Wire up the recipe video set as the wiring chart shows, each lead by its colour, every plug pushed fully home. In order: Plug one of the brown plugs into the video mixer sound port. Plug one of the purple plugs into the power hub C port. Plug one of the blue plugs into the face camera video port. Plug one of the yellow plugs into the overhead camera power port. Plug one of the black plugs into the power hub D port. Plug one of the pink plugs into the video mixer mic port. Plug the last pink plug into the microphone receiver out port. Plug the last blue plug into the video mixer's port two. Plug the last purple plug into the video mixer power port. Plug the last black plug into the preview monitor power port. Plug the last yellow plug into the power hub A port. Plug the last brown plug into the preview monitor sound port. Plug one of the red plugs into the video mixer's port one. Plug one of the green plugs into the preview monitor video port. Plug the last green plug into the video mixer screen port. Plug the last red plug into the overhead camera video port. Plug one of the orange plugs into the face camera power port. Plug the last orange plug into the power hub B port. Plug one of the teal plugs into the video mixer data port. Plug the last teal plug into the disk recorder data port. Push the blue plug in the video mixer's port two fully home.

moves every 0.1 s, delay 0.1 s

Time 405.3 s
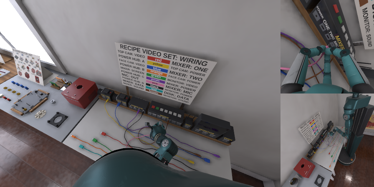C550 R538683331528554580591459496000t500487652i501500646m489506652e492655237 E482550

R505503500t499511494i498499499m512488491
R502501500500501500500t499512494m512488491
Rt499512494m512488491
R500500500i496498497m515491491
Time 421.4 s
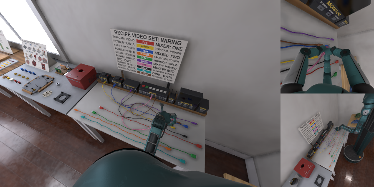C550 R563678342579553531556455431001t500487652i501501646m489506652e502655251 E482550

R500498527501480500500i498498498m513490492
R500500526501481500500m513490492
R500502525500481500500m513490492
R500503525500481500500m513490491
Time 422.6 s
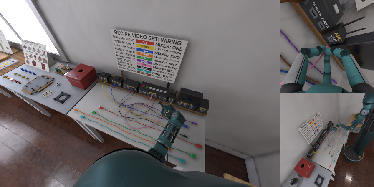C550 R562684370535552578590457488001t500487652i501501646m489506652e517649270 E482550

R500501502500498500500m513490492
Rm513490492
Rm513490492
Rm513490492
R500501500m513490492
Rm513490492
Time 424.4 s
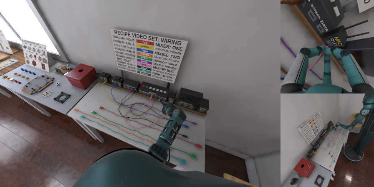C550 R563684375533554577590458491001t500487652i501500646m489506652e521646274 E482550

R502499505m512490492
R502500504m512490492
R502500504m512490492
R502500505t500512493i495497496m514489490
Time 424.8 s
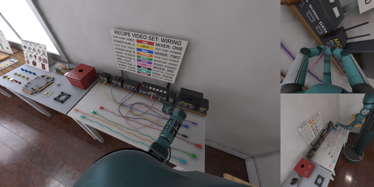C550 R563684376533555577590458491001t500487652i501500646m489506652e522645277 E482550

R503500506t500514493i493496495m516488489
R503500507t500516491i491495493m518487487
R503500506m518487488
R503500505m518487488
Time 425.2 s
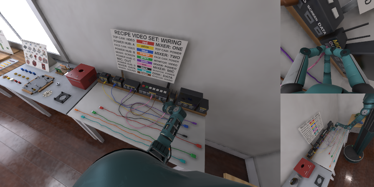C550 R564684378533555577590458491001t500487651i501500645m489506652e523645278 E482550

R503500506m518487488
Rm518487488
R503501507i492495494m518487488
R504501508m518487488
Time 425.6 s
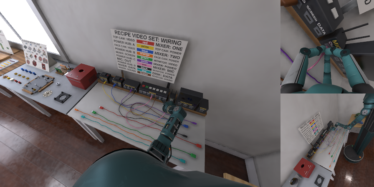C550 R564684379533555577590458491000t500488651i500500645m489506652e523644279 E482550

R504500508m518487488
R504500509m518487488
R504501510m518487488
R505501510m518487488
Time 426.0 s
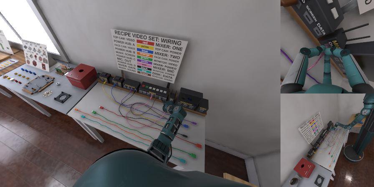C550 R565684380533555577590458491000t500488651i500500645m489506652e524644280 E482550

R504500509m518487488
R504500509i493496495m520488487
R504500510
hold
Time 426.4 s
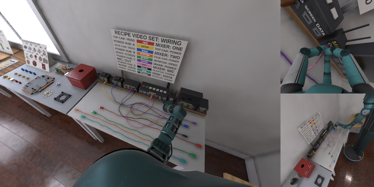C550 R565684381533555577591458491000t500488651i500500645m489506651e524643281 E482550

R504500510
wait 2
R502500504
R500500499t500512494i495497497m516491491
R500500499t500504498i498499498m506497497
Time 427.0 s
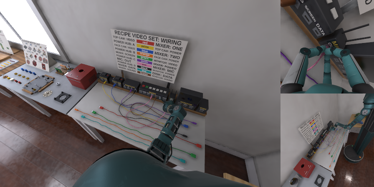C550 R565684380533555577590458491000t500488651i500500645m489506652e524643280 E482550

Rt500499500i500500499m499500500
Rt500499500i501501500
Rt500499499i502501500m499500499
Rt500500499m500500499
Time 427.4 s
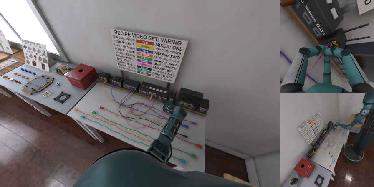C550 R565684379533554577590458491004t500485652i501501645m487507652e523644279 E482550

hold
R500500499
R499499498
R499497496
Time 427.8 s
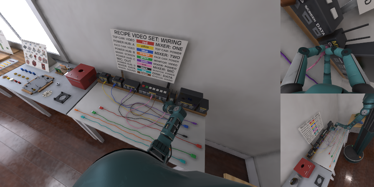C550 R564684379533554577590458491005t500485651i502501645m487508651e523644279 E482550

R498495494
R497491492
R496485490
R495480488t500500501i505503503m499500501
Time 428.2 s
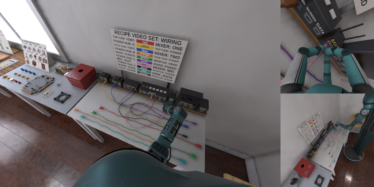C550 R563681376533555577590458491005t500485651i502501645m487508651e522645277 E482550

R494479487500501500500t500496501i511506505m496502501
R497485489500506500500t500492501i515509506m493504501
R500494491499511500500i512507505
R502499492499515500500i508505503
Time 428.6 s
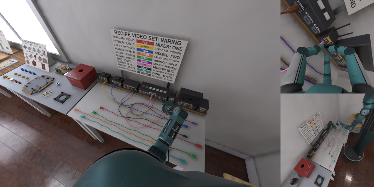C550 R562674371538555575590458485021t500480652i514508650m483510652e519648273 E482550

R503500490499518500500t500498500
R504501489499520499500
R504502488499520499500
R504504488500519500500i501501500
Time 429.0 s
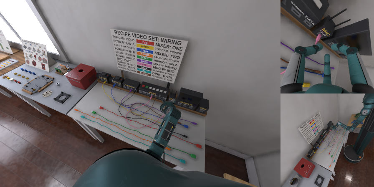C550 R564674366556556561582457463029t500477652i519511652m480512653e514650269 E482550

R504504488500519500500
R505505487499520499500
R505506487499520499500
R505507488500519499500
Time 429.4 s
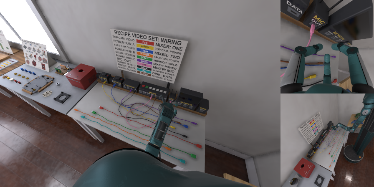C550 R567676360572556542568456441030t500477652i520512652m480512653e510651267 E482550

R505508488500519500500
R505509487500520500500
R506510487500520499500
R506511488500519499500
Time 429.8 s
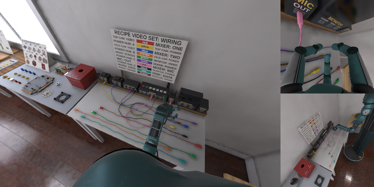C550 R570680354581555519548456424030t500477652i520512652m480512653e508651268 E482550

R506512488500519499500
R505513488501519499500
R506514488501520500500
R506514488501520500500
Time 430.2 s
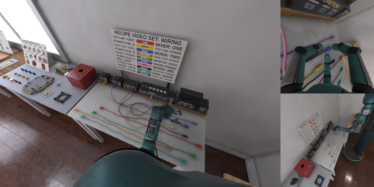C550 R572685348584554496524456413030t500477652i520512652m480512653e508650272 E482550

R506514488501519499500
R505513490501516499500
R504510492500513499500
R502507494500509500500
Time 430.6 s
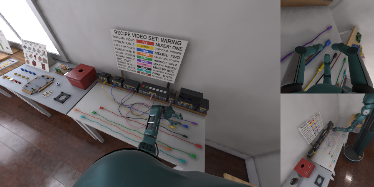C550 R575691343581553475500457410030t500477652i520512652m480512653e509648277 E482550

R501504496501506500500
hold
R500501499500501500500
hold
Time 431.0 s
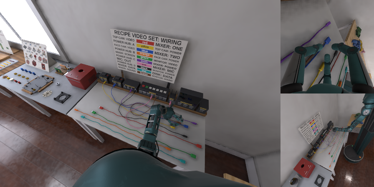C550 R575692341579553469493458410030t500477652i520512652m480512653e510646280 E482550

hold
hold
R512502495
R523504491500499500500
R528505488
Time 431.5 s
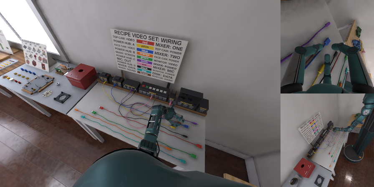C550 R579693340579553469493458410030t500477652i520512652m480512653e510646280 E482550

R526506489500499500500
R520508492
R512510495
R505509498
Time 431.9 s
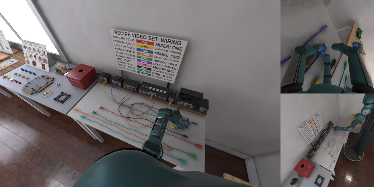C550 R588696336579553469494457410030t500477652i520512652m480512653e514646279 E482550

R501507499
R499504500
R499503500
Rt500499501
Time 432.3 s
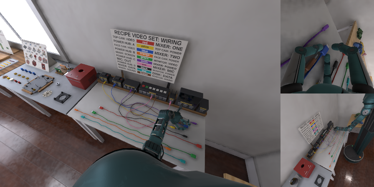C550 R589698336579553470494458410029t500477652i520512652m480511652e515646279 E482550

hold
Rt500501501i498499500m502499500
Rt500504500i496498500m504498500
Rt500504500
Rt500504500i496498500m504498500
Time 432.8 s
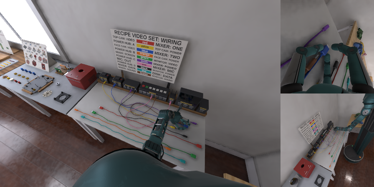C550 R589698336579553470494458410025t500480652i519511652m482510652e515646279 E482550

Rt500499500i496498500m499500500
R500502499i496498500
Ri496498500
Ri496498500
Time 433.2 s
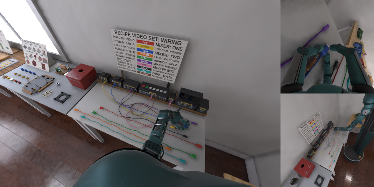C550 R589698336579553470494458410020t500481652i514508652m483510652e515646279 E482550

Ri496498500
Rt500504499i495497497m505497498
Rt500513494i485491490m516491491
Rt500521489i477487482m526485483
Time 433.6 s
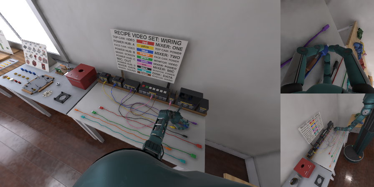C550 R589698336579553470494458410017t500481652i509505652m483510652e515646279 E482550

Rt500519490i482490486m524486484
Rt500515492i494496495m520488488
R500500500t500518491i492495494m523487486
R500497500t500520489i490494492m525485483
R500492500t500519490i491495494m524486485
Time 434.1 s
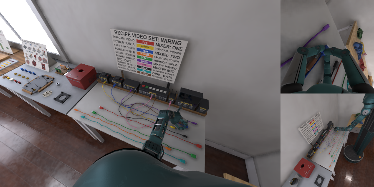C550 R589699336579553470494457410008t500482651i499499644m485509651e515646279 E482550

R499486500t500514493i497498498m519489489
R499484500
R499490500
R500497500
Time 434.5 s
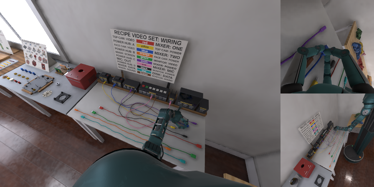C550 R589694336579553470494458410008t500482651i499499645m485509651e514647278 E482550

hold
hold
R495493502500497499500m518488488
R489485503500493498500m518488488
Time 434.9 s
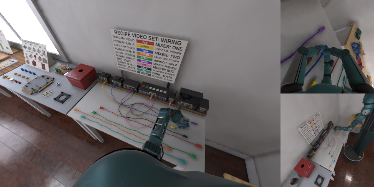C550 R589693336579553469494457410008t500482651i499499645m485509651e514647278 E482550

R483479504499489498500m518488488
R480476507499486498500m518488488
R475476511500483498500t500516492i496498497m520487487
R472477515500482498500t500518490i493496495m522485485
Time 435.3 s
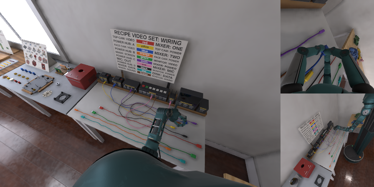C550 R582685338584551482507457410008t500482651i499499645m485509651e510650272 E482550

R469481519500482498500t500520489i491495494m525484483
R468484521500482499500t500521488i490494492m526483481
R467488522500482499500m526483481
R466490524501482499500t500519490i493496495m523484484
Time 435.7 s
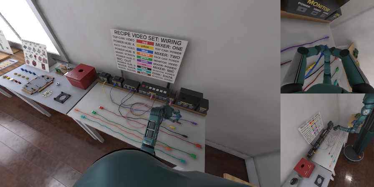C550 R569676346587549506530457415008t500483651i499499645m485509651e505652266 E482550

R466492525500482500500t500517491i496497497m520485486
R466493526500482500500t500516492i497498498m519486487
R466494527500482500500m519486487
R465495526500482500500t499515493i498499499m518486488
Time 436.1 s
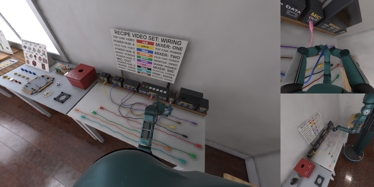C550 R554673358583548529551457426008t500483651i499499645m485509651e503652265 E482550

R466496526500482500500m518486488
R466498526500481501500m518486488
R467499526500481501500t499515492m518486488
R468501526500482501500t499516491i496498498m519485487
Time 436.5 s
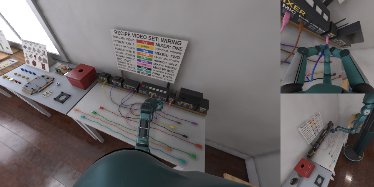C550 R539671370572548550569457442008t500482652i499499645m485509651e502652267 E482550

R469504526500482501500t499515492i498499499m517486488
R471506525500481500500t499516491i497498498m519485487
R473510525500481500500m519485487
R476515523499482501500t499518490i494497496m521483485
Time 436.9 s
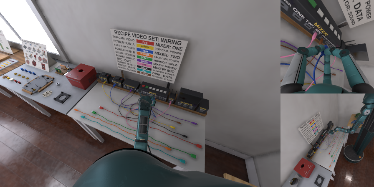C550 R525672381556549567582457463008t500482651i499499645m485509651e501651271 E482550

R482518520499484501500t499520489i492495494m524482482
R488519515498486501500t499521488i491495493m525481481
R492516511498490501500t499521488m525481481
R496512507499493501500t499519490i494496496m522482484
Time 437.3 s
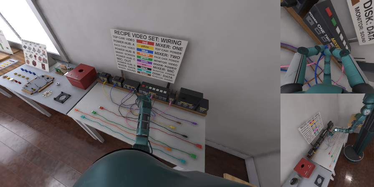C550 R516680390538550578589457485008t500483651i499499645m485509651e502648277 E482550

R498507504500496500500t499515492i499499499m517485488
R499504501500498500500t500515493i494497496m519489489
R499502501
hold
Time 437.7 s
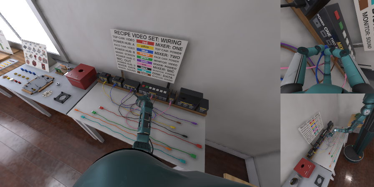C550 R515683392532551580590457491008t500482651i499499645m485509651e503648279 E482550

hold
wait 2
R500500501
R501500503
R502500505
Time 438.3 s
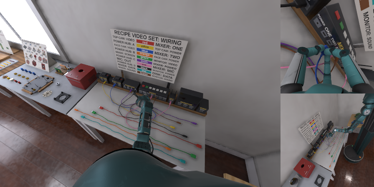C550 R515684393532551580590457491008t500482652i499499645m485509652e503647279 E482550

R502501506501501500500
R502501506
R502501506
R502500506
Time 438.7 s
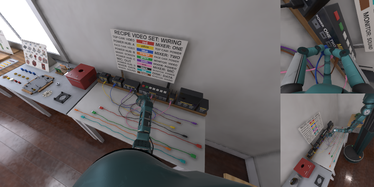C550 R515684395533551580590457490008t500482652i499499645m485509652e504646281 E482550

R502500505
R503500505t500516492i493496495m521488488
R504501506500500500500t500519490i491495493m523487485
R504502508t500521489i489493491m526485483
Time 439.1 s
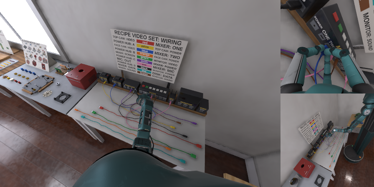C550 R516684397533551580590457490008t500482652i498499645m485509652e504646284 E482550

R505502509t500522488i487493490m527484481
R505501510
R506502512
R507502513
